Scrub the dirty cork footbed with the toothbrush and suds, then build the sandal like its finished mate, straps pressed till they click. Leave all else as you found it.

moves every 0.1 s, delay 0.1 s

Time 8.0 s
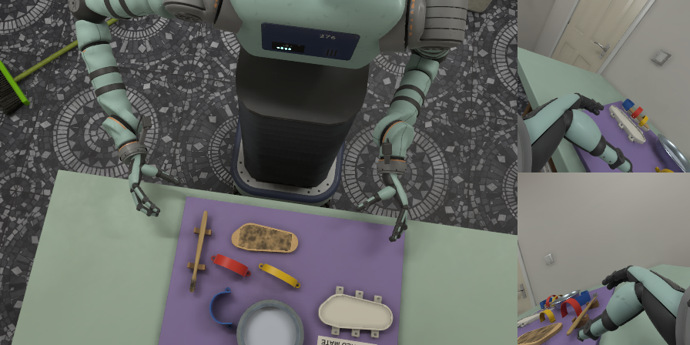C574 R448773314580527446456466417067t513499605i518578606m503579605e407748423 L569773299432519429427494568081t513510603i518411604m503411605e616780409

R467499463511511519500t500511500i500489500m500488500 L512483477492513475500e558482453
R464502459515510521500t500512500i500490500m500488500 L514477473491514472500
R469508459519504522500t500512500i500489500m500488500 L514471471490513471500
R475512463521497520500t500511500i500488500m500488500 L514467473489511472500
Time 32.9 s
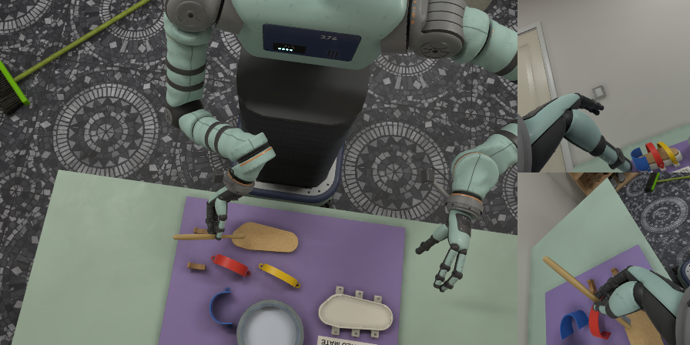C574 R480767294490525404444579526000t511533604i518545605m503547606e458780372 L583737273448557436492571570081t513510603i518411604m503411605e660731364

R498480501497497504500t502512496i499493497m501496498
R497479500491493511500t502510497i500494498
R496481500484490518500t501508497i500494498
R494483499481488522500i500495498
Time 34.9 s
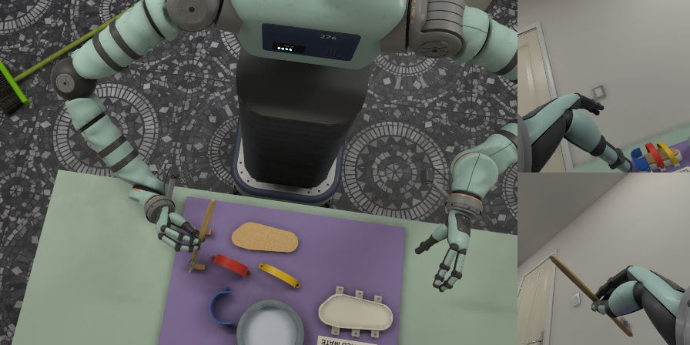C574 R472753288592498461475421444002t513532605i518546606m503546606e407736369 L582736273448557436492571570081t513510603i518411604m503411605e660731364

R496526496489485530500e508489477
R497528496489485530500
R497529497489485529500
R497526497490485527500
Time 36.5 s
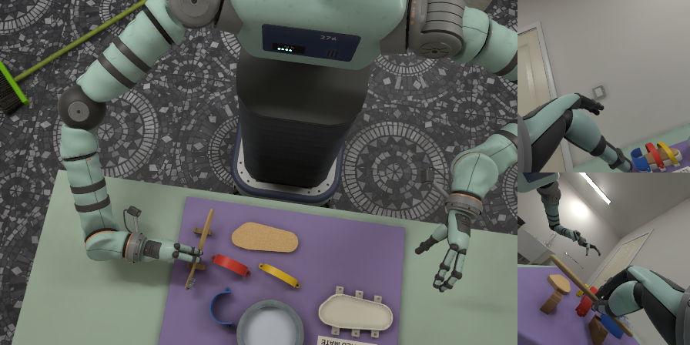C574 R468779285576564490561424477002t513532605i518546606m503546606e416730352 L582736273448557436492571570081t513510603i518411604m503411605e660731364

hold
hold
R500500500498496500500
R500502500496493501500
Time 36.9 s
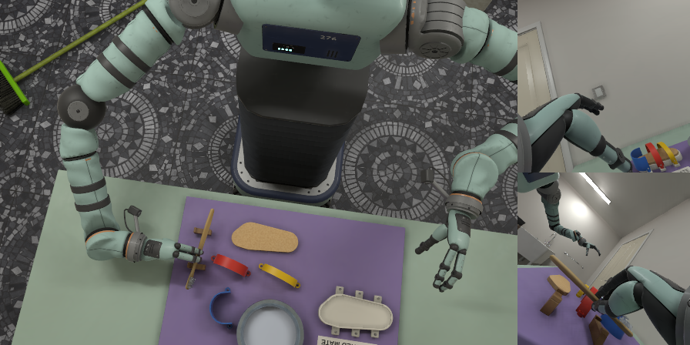C574 R468779285576564491561424478002t513532605i518546606m503546606e417730351 L582736273448557436492571570081t513510603i518411604m503411605e660731364

R500504500495491501500
R500505500494491501500
R500506501496494500500
R500507501498497500500
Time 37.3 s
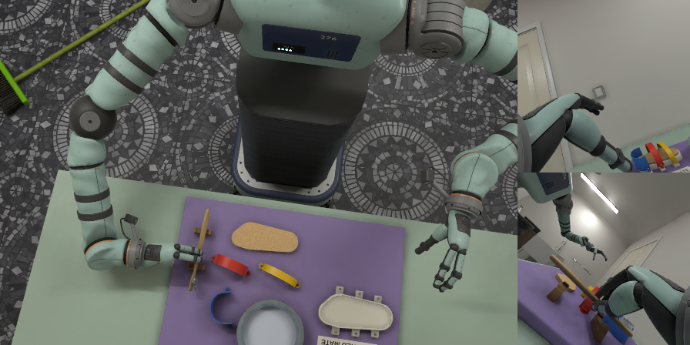C574 R468781284576564495564423492002t513532605i518546606m503546606e423734347 L582737273448557436492571570081t513510603i518411604m503411605e660731364

R500504501
hold
hold
Rt501499500i500499500m500499500
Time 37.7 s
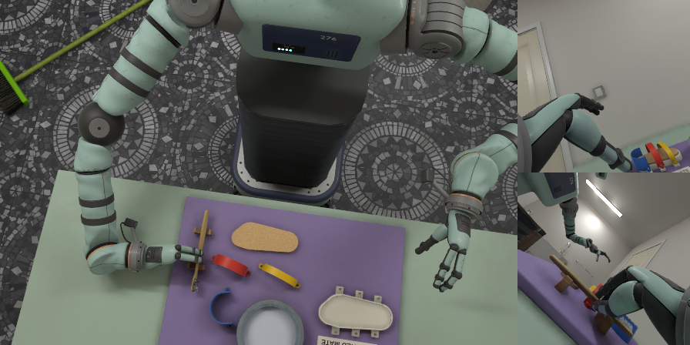C574 R468783284577564496564423494002t513532605i518546606m503546606e424735346 L582736273448557436492571570081t513510603i518411604m503411605e660731364

Ri500499500m500499500
Rt502499500m500500499
Rt501499500i500500499
hold
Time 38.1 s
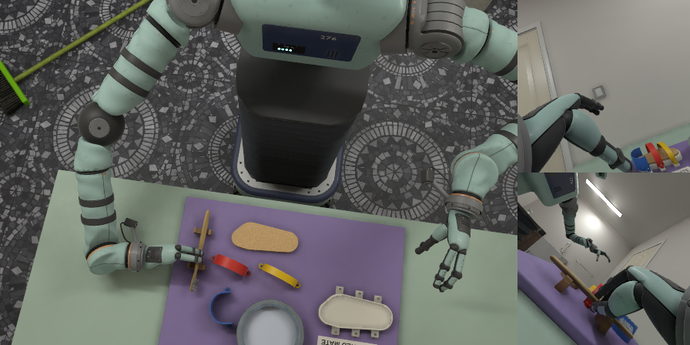C574 R468783284577564496564423493004t514529605i518546606m503546605e424735346 L582736273448557436492571570081t513510603i518411604m503411605e660731364

Rt501499500m500500501
Ri500500501
Rt499499500
hold
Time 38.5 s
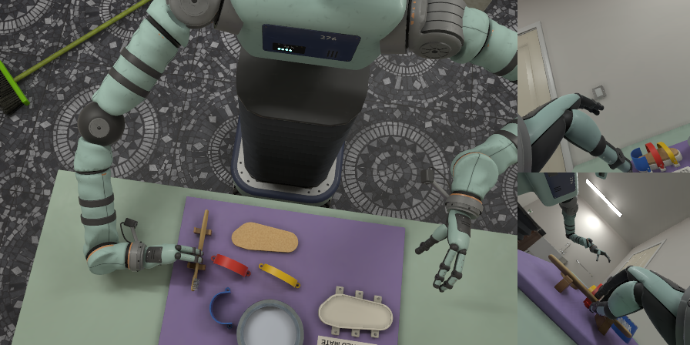C574 R468783284577564496564423493006t515528605i518547606m503546606e424735346 L582736273448557436492571570081t513510603i518411604m503411605e660731364

hold
hold
hold
hold
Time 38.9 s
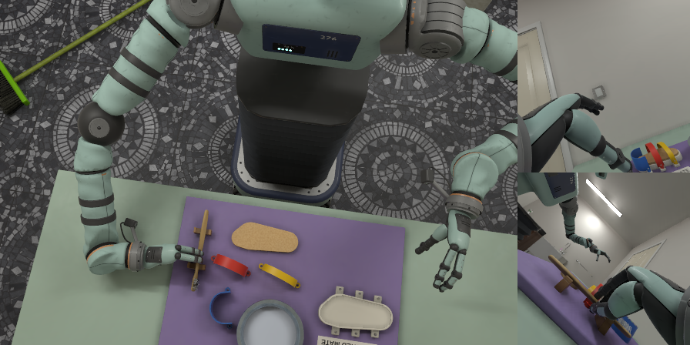C574 R468783284577564496564423493006t514528605i518546606m503546606e424735346 L582736273448557436492571570081t513510603i518411604m503411605e660731364

hold
hold
hold
hold
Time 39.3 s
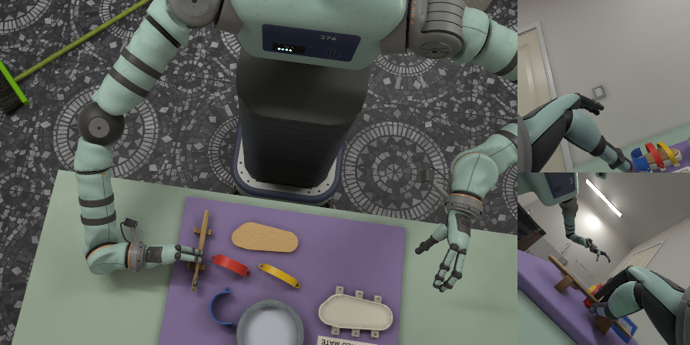C574 R468783284577564496564423493006t514528605i518546606m503546606e424735346 L582736273448557436492571570081t513510603i518411604m503411605e660731364

hold
hold
R493496502t499501499i500503499m501504499
R486491503t499496499i500509499m501509499
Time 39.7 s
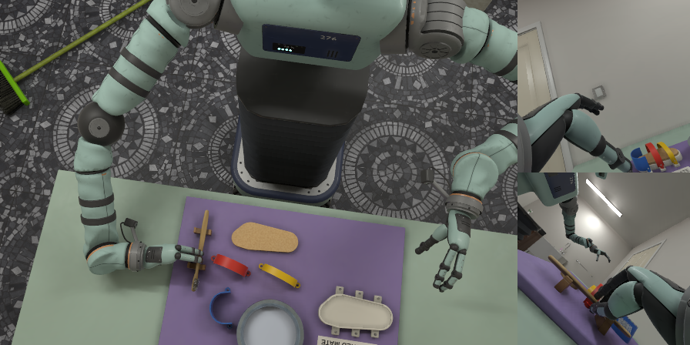C574 R468783284577564496564423493006t514528605i518546606m503546606e424735346 L582736273448557436492571570081t513510603i518411604m503411605e660731364

R485478503500501500500t499490499i500514499m500514499
R489465502502502500500t500485500i500517500m500517500
R509459501509509499500t500482500i500518500m500518500e476467513
R531459500517516499500t500481500i500518500m500518500
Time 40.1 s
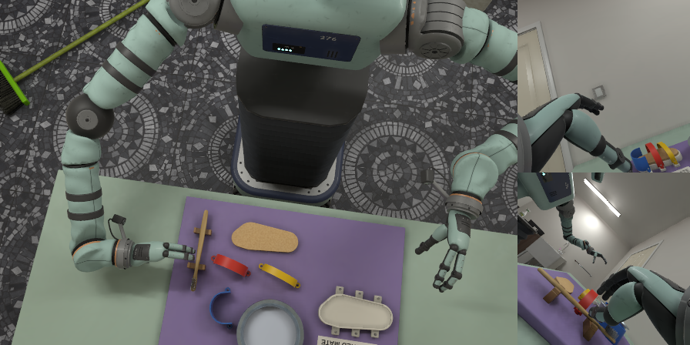C574 R463773285576565495564424489033t513517605i518562605m503563605e416725351 L582736273448557436492571570081t513510603i518411604m503411605e660731364

R541469500523521497500t500482500i500517500m500517500
R542481501526525495500
R537489503527526494500
R532493506528525493500
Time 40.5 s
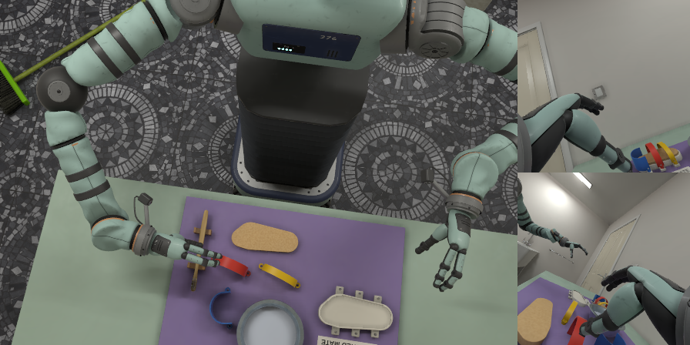C574 R480761284577563492549433444072t513497605i518582605m503581605e409716358 L583736273448557436492571570081t513510603i518411604m503411605e660731364

R525497511528525493500
R521501515528524493500
R518514523528522494500
R513526527527521495500e505583541
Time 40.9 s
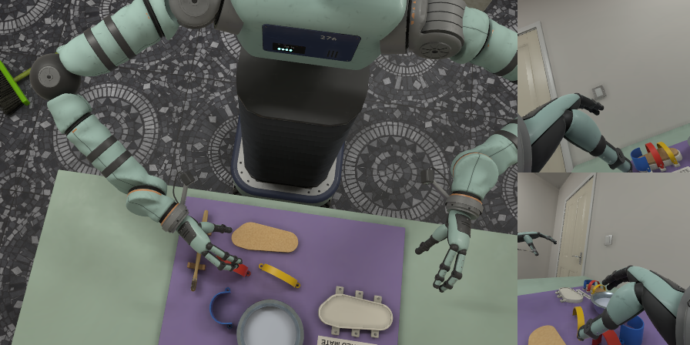C574 R491761289580558489516461409074t513496605i518582605m503582605e405729369 L582736273448557436492571570081t513510603i518411604m503411605e660731364

R510533521521518496500e517576533
R514536512513514497500e524559520
R516531505507507499500e523540509
R514520501e517524502
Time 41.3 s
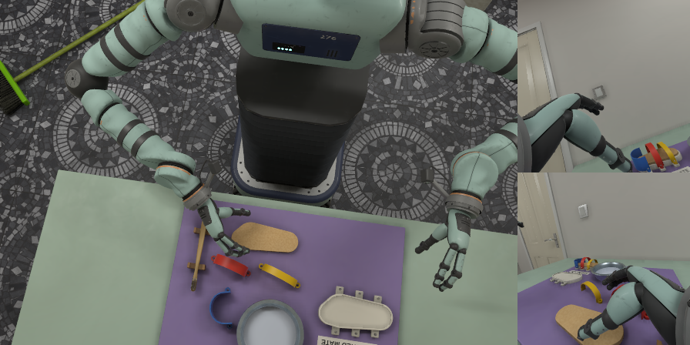C574 R498776296581557486492488401074t513496605i518582605m503582605e414755379 L582736273448557436492571570081t513510603i518411604m503411605e660731364

R509510500e509511499
Re503504499
hold
R499498501500501500500
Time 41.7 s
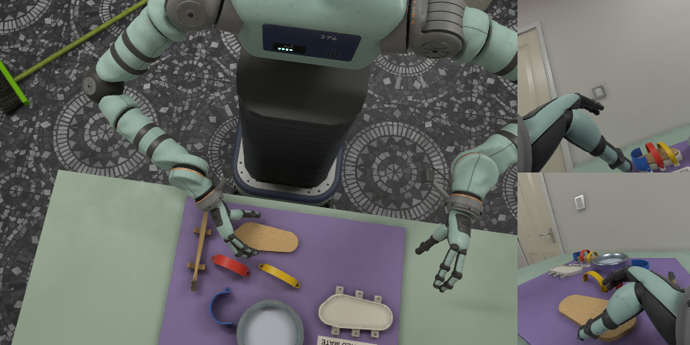C574 R501780296581557486491489401074t513496605i518582605m503582605e416758379 L582737273448557436492571570081t513510603i518411604m503411605e660731364

hold
R500499501
hold
hold
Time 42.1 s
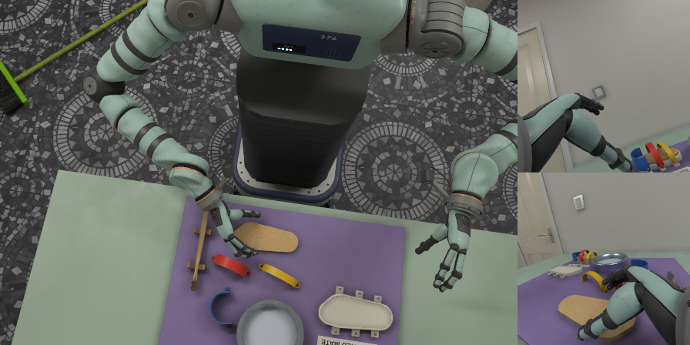C574 R501780296581557486490489401074t513496605i518582605m503582605e416759379 L582736273448557436492571570081t513510603i518411604m503411605e660731364

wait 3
R499499501
hold
hold
R504504499
R509510498
R511512498
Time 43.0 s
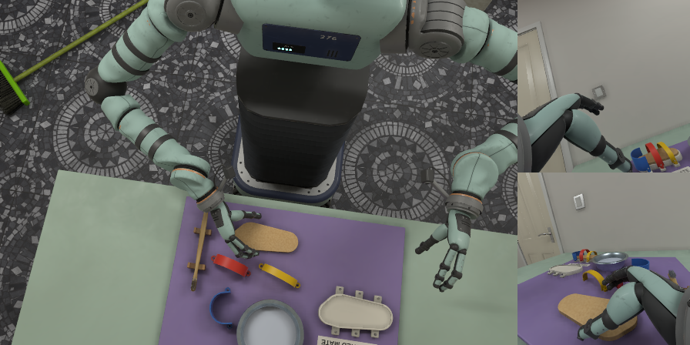C574 R502783295581557486490489401074t513496605i518582605m503582605e418761378 L582736273448557436492571570081t513510603i518411604m503411605e660731364

R510511499
R506506500
hold
hold
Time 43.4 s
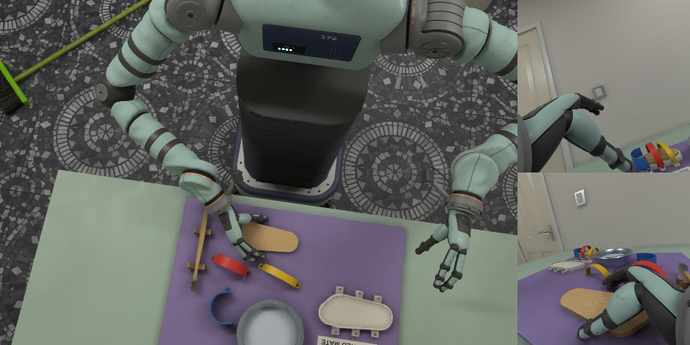C574 R505786295581557486490489401074t513496605i518582605m503582605e421764378 L583736273448557436492571570081t513510603i518411604m503411605e660731364

Rt499502500i500497500m500497500
Rt499507500i500491500m500491500
Ri500499500m500497500
Ri500498500m500499500
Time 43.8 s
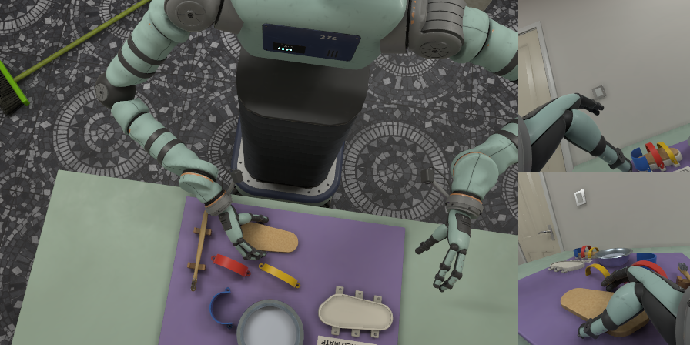C574 R505786295581557486490489401063t513501605i518577605m503577605e421764378 L583737273448557436492571570081t513510603i518411604m503411605e660731364

Rt500509500i500494500m500498500
Rt500512500i500490500m500495500
Rt500511500i500491500m500494500
Rt500510499i500493499m500493499
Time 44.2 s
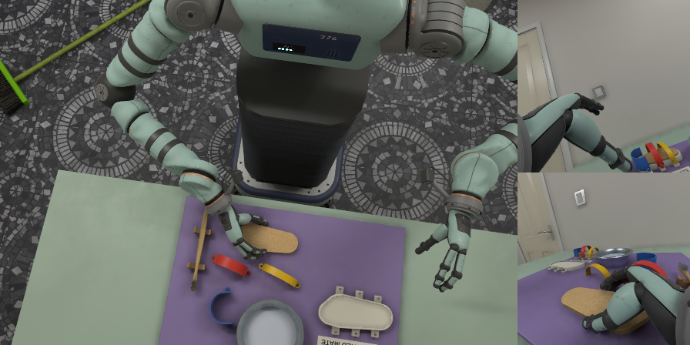C574 R505786295581557486490489401051t514509605i518569605m503576605e421764378 L583737273448557436492571570081t513510603i518411604m503411605e660731364

Rt500510499i500494499m500491499
Rt499509499
Rt499506499i500499500
Rt499503500i500502501m500492500
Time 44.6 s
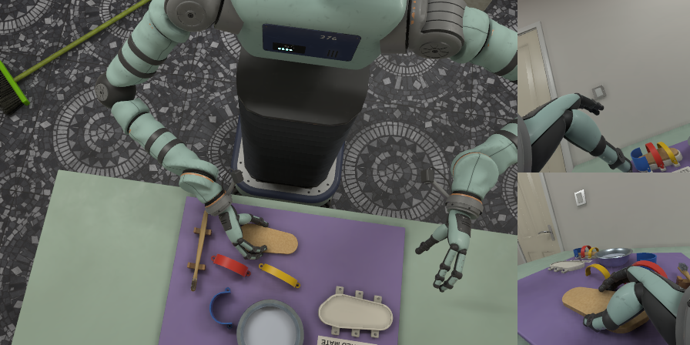C574 R505786295581557486490489401047t514509605i518563605m503575605e421764378 L583736273448557436492571570081t513510603i518411604m503411605e660731364

Rt499502500i500503501
R500497501t499501500i500503500m501494500
R500490501i500502500
R501481500i500502500
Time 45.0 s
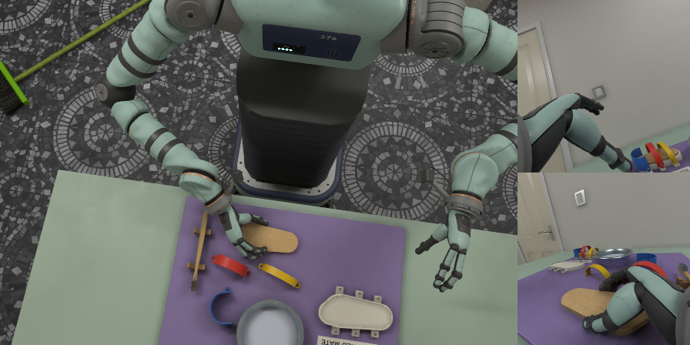C574 R505785295581557486490489401051t513506605i518567605m504573606e421763378 L582737273448557436492571570081t513510603i518411604m503411605e660731364

R506471496t499503500m500496500
R513465490500499500500t500502500e503488475
R523465482i500501500e512490465
R531470476e523495461
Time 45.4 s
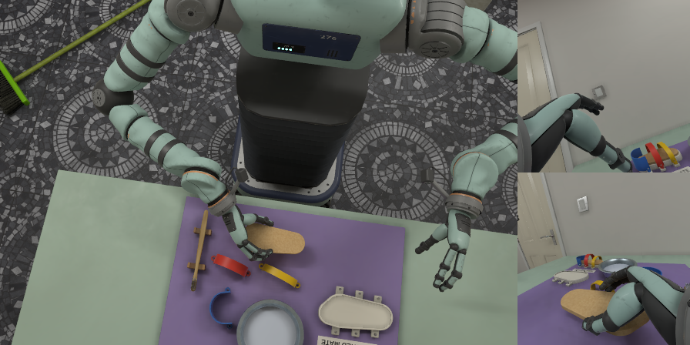C574 R511771290581557486491489401052t513506605i518568605m504573606e423760368 L582736273448557436492571570081t513510603i518411604m503411605e660731364

R536478472
R539485469
R540490468
R540493468
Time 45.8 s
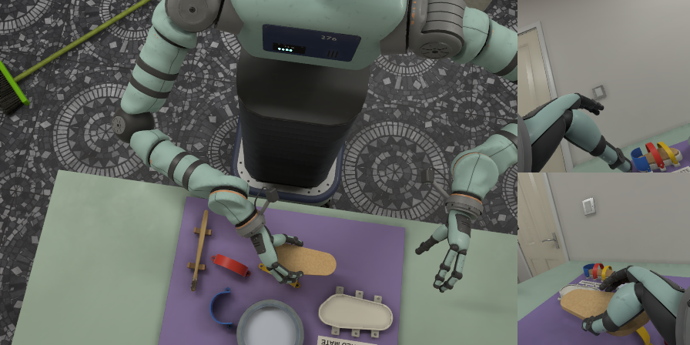C574 R528765276581558487491490401053t513505605i518569605m503573606e438758351 L583737273448557436492571570081t513510603i518411604m503411605e660731364

R540497468499500500500
R540500468
R539507469500500500500
R536515472
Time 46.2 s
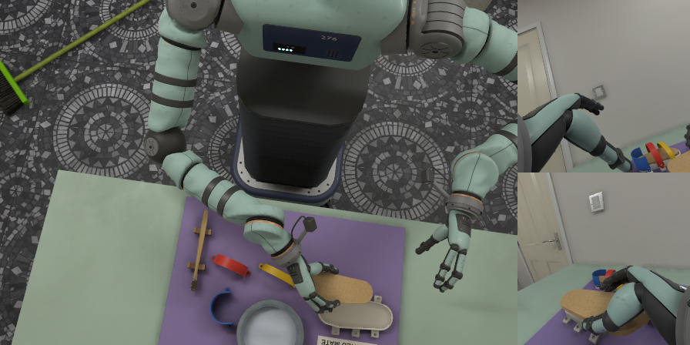C574 R546766261581558488493490401053t513505605i518569605m503573606e457754340 L583737273448557436492571570081t513510603i518411604m503411605e660731364

R527524478
R517530485e529495494
R508527493
R502520498499500500500
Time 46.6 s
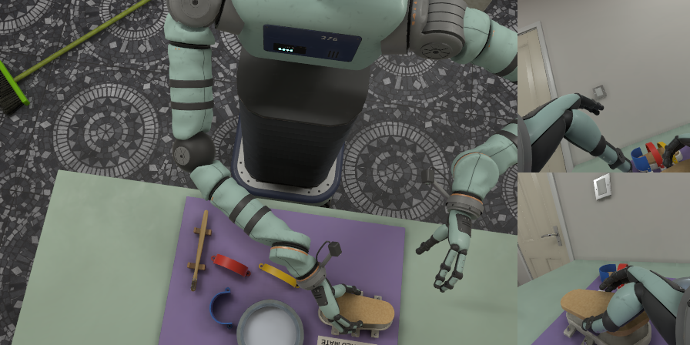C574 R555777254581558488493489401053t513505605i518569605m503573606e470752336 L583737273448557436492571570081t513510603i518411604m503411605e660731364

R499510500
hold
hold
hold
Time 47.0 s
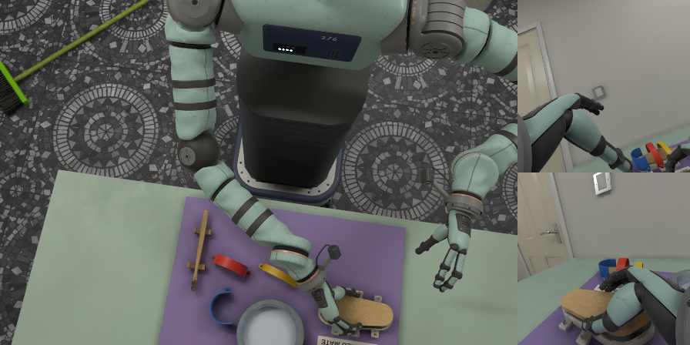C574 R555780254581558488493489401053t513505605i518569605m503573606e471752337 L583737273448557436492571570081t513510603i518411604m503411605e660731364

hold
R499501500499502498500
R498504499498503497500
R498504500
R498502501
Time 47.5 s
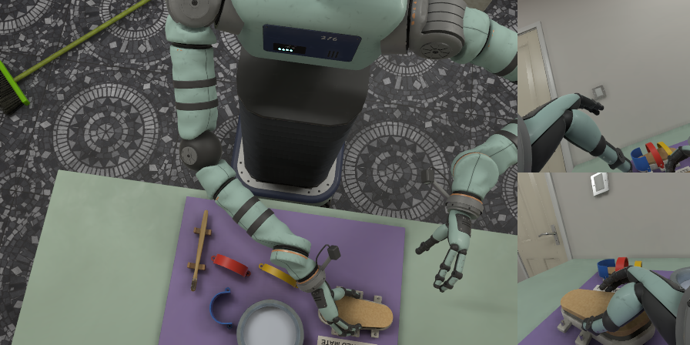C574 R555781253582556485490488401053t513505605i518569605m503573606e472754338 L583737273448557436492571570081t513510603i518411604m503411605e660731364

R499501502
R499501502
hold
hold
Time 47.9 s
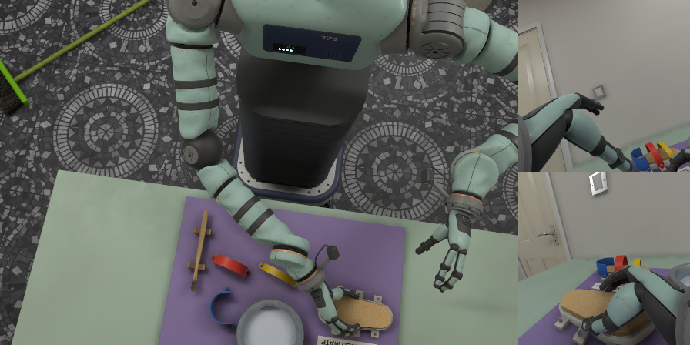C574 R555783253582555485490488401053t513505605i518569605m504573606e473755338 L583737273448557436492571570081t513510603i518411604m503411605e660731364

Rm500498499
Rt500501500m500499500
Rt500499500m500501500
Rt500498500i500502500m500501500
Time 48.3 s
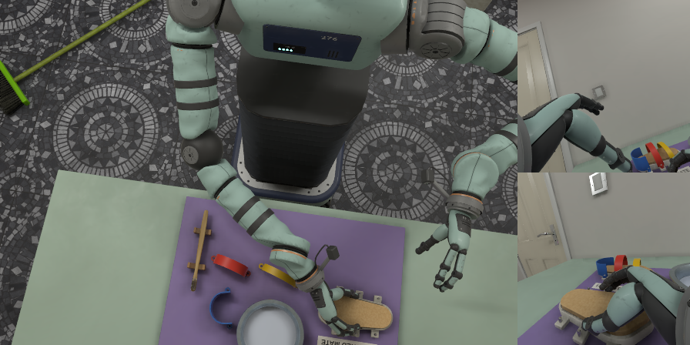C574 R555783253582555485490488401053t514505605i518569605m504573606e473755338 L583737273448557436492571570081t513510603i518411604m503411605e660731364

Rt500498500i500503500m500502500
Rt500497500i500504500m500503500
Rt500496500i500504500m500504500
hold
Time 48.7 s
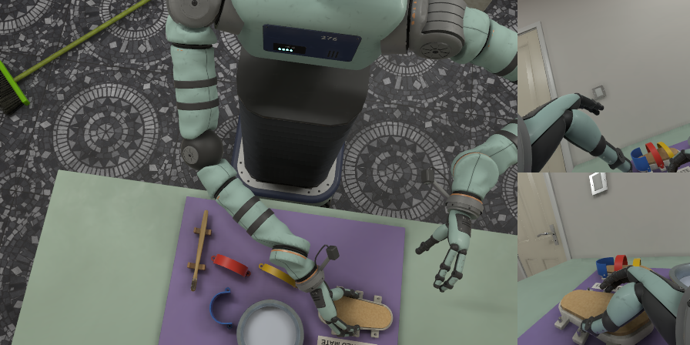C574 R555783253582555485490488401059t514503605i518572605m504576606e473755338 L583737273448557436492571570081t513510603i518411604m503411605e660731364

Rt500499500i500504500m500501500
Rt499501500
Ri500503500
hold
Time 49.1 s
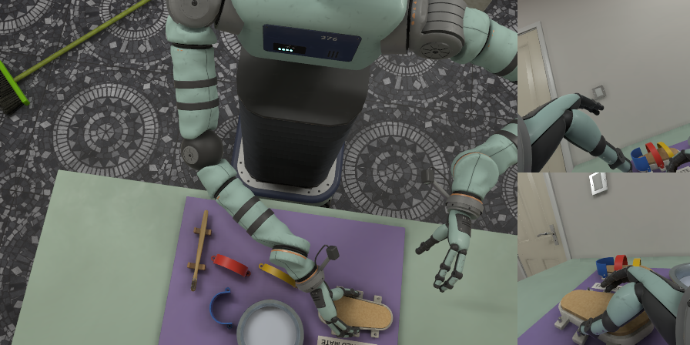C574 R555783253582555485490488401063t513501605i518576605m504578606e473755338 L583737273448557436492571570081t513510603i518411604m503411605e660731364

hold
R494492502t500494500i500506500m500506500
R487484504t500489499i500509500m500511500
R480474505t500489499i500510499m500511500
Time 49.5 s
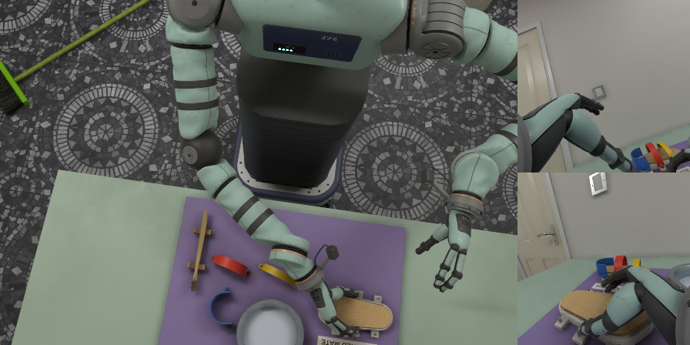C574 R553781253582555485490488401070t513498605i518581606m504581606e469755339 L583737273448557436492571570081t513510603i518411604m503411605e660731364

R474467506499499500500
R466467511495497503500
R460472515491495507500
R455479519486493511500e447485508
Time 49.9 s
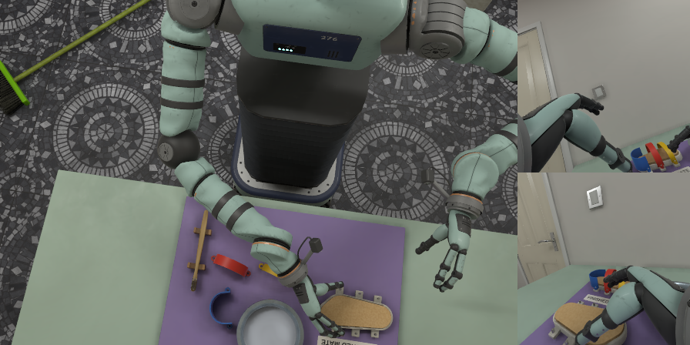C574 R540768257580558484493482402081t513490603i518589604m503590606e452753340 L583737273448557436492571570081t513510603i518411604m503411605e660731364

R451486522483491513500
R450489524482490513500
R450489523482489514500
R451489523482489514500
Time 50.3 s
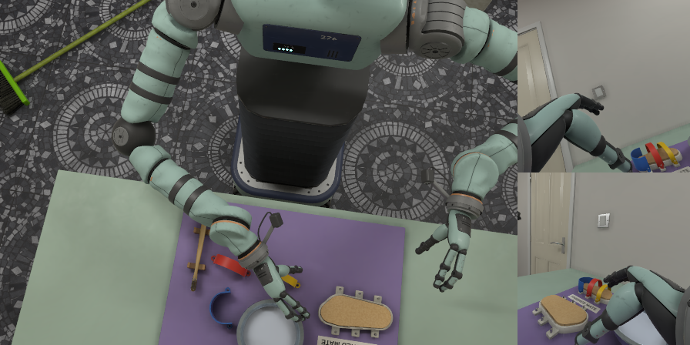C574 R519763266570567477510459410081t513489603i518589604m504590606e429745348 L582737273448557436492571570081t513510603i518411604m503411605e660731364

R450489523481490514500
R450490523481490514500
R450490524482490514500
R450489523482490514500
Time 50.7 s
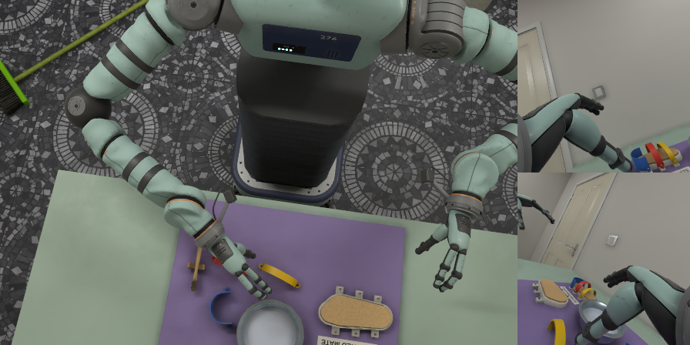C574 R497759275559574466534440427081t513489603i518589604m504590606e410730360 L582736273448557436492571570081t513510603i518411604m503411605e660731364

R450489523482490514500
R450490523482490514500
R451490523482490514500
R454491521483491513500
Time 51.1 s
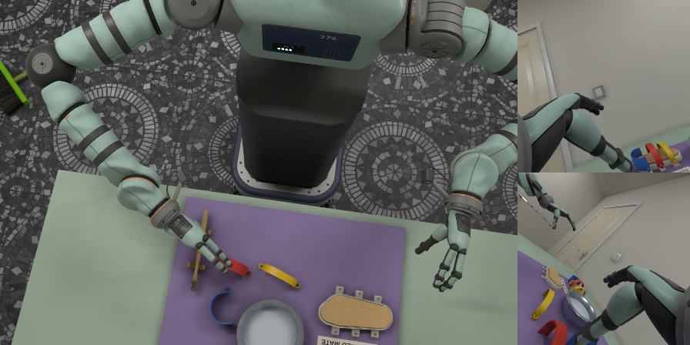C574 R476755285548574454556433451081t513489603i518589604m504590606e401713374 L582736273448557436492571570081t513510603i518411604m503411605e660731364

R459492519485492511500
R468494515489493509500
R478496510492495506500
R489498504496498503500
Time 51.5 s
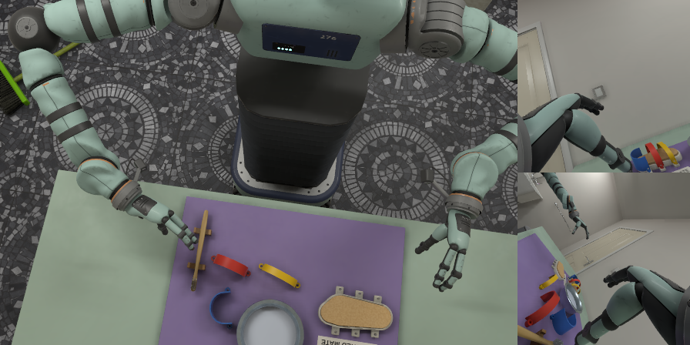C574 R460752292542571444570435471081t513489603i518589604m504590606e398707383 L582736273448557436492571570081t513510603i518411604m503411605e660731364

hold
R500498501
hold
hold
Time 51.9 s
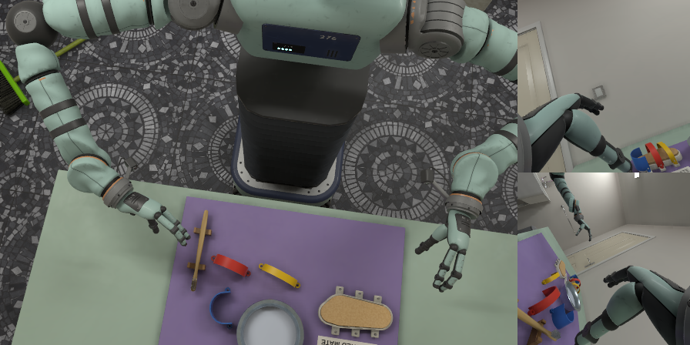C574 R458752292542571443572436473081t513489603i518589604m504590606e398706384 L582736273448557436492571570081t513510603i518411604m503411605e660731364

R500499501 L498499501500500499500
L493502499499501498500
L485505496499503496500e493511487
L476508494499506493500e489514480
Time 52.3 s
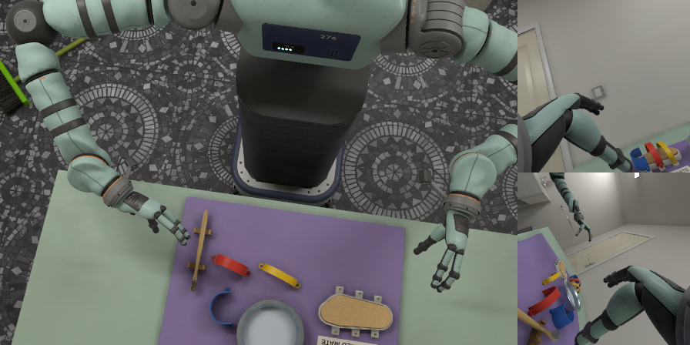C574 R458752292542571443572436473081t513489603i518589604m504590606e398706384 L580738272449558437495572570081t513510603i518411604m503411605e659734361

L466510494498508490500e485514472
L454511495497511487500e479514464
L441510497496515484500e473512458
L430508502493519481500e467506452
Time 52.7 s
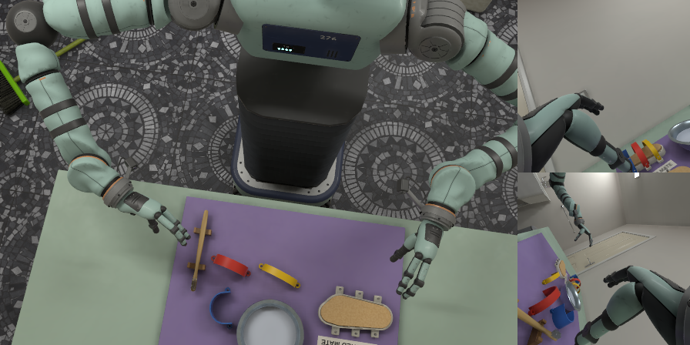C574 R458752292542571443572436473081t513489603i518589604m504590606e398706384 L563743269451564441516573566081t513510603i518411604m503411605e650740346

L422507509490522477500e461499448
L418506516487524474500
L418505523483526472500
L424506529480528470500
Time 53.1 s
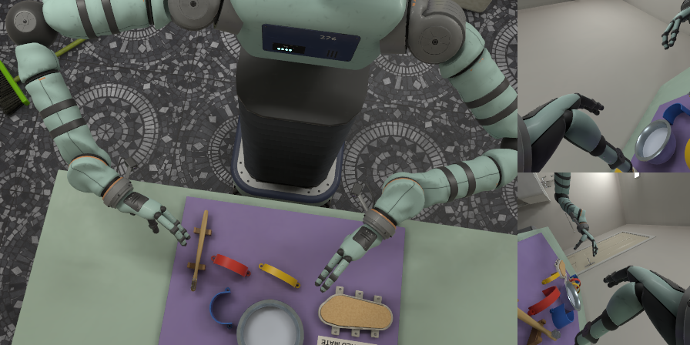C574 R458752292542571443572436473081t513489603i518589604m504590606e398706384 L529747274457571444560569541081t513510603i518411604m503411605e630737324

L434507532478527470500
L445508531476526471500e452466467
L457508527476523473500
L469508521478520476500
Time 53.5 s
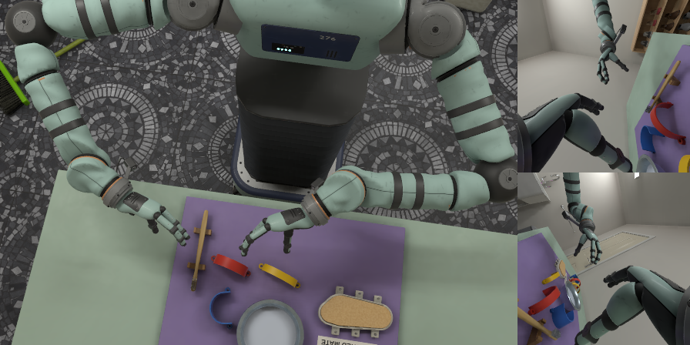C574 R458752292542571443572436473081t513489603i518589604m504590606e398706384 L501751286465567435592539491081t513510603i518411604m503411605e610723310

L480507516482516480500
L488505511486512485500
L494502506491507490500
L498500503496503496500
